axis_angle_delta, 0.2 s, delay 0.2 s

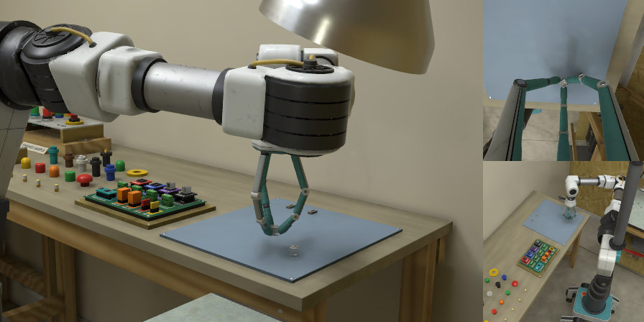R 344 -419 45, 0 0 -100, -66 -75 0, 14, tips 0 -14 199, 11 7 199, -12 7 200. Base. Camera -681 -868 418, 87 44 -22, 45 -89 2

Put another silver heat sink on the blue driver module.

position: 3.2 6.8 0.9; rotation: 0.01 0.01 1.00 9.4; gripper: 0.0; thumb: 0.0 0.4 -0.1; index: -0.4 -0.3 -0.2; middle: 0.5 -0.4 -0.1
base: 0.0 0.0 0.0
